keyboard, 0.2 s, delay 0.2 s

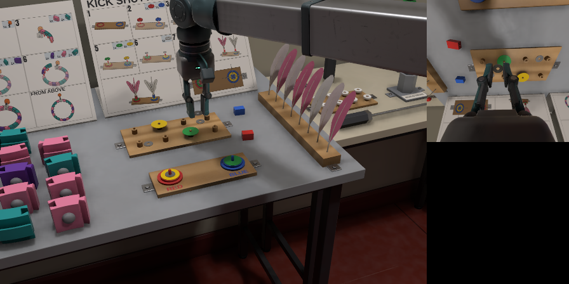R -49 503 945, 0 100 0, -94 0 -33, 20. Base. Camera 585, -1 53 85, 100 3 0

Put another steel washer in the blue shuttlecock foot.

> d22 f12 s34 x4
